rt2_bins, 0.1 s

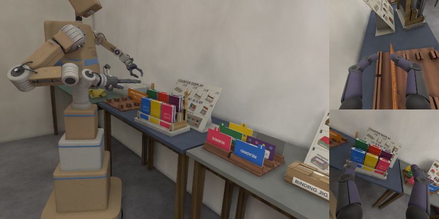R 306 -305 288, 81 55 -20, 58 -74 35, 126, tips 0 -74 146, 0 74 147. L 390 445 229, 55 -63 -55, -82 -52 -23, 26, tips 0 21 146, 0 -21 146. Base. Camera 300 -1518 506, 15 95 -28, 99 -15 5

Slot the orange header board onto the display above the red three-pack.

0 128 128 128 128 128 128 0 128 128 128 128 128 128 123 140 115 123 135 126 203 128 128 128 128 128 128 128 128 128
